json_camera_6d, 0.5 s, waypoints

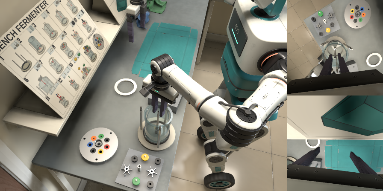R -33 -330 1226, 0 63 77, 41 -70 58, 128. L 61 64 963, 0 63 78, -82 -45 37, 24. Base. Camera 973, 0 -63 -77
{"right": {"position": [-0.033, -0.330, 1.226], "rotation": [-0.914, -0.317, 0.255, 0.407, -0.704, 0.582], "gripper": 0.128}, "left": {"position": [0.061, 0.064, 0.963], "rotation": [-0.578, 0.636, -0.510, -0.816, -0.449, 0.365], "gripper": 0.024}, "base": [0.000, 0.000, 0.000]}

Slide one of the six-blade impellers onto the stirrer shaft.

{"right": {"position": [-0.034, -0.330, 1.226], "rotation": [-0.915, -0.317, 0.249, 0.403, -0.707, 0.581], "gripper": 0.128}, "left": {"position": [0.051, 0.106, 0.903], "rotation": [-0.687, 0.567, -0.455, -0.727, -0.534, 0.432], "gripper": 0.054}, "base": [0.000, 0.000, 0.000]}
